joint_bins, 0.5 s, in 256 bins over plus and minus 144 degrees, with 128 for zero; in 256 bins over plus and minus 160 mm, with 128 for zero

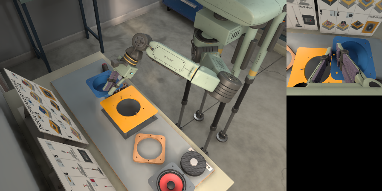R joints -57 105 66 122 102 82 -72, 748 -64 171, 66 -7 -75, 1 -99 10, 13. Torso joints 606. Base. Camera 1056 568 921, -40 -52 -75, -79 61 0

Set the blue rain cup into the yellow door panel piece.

114 125 122 132 123 128 137 19 129 128 128 128
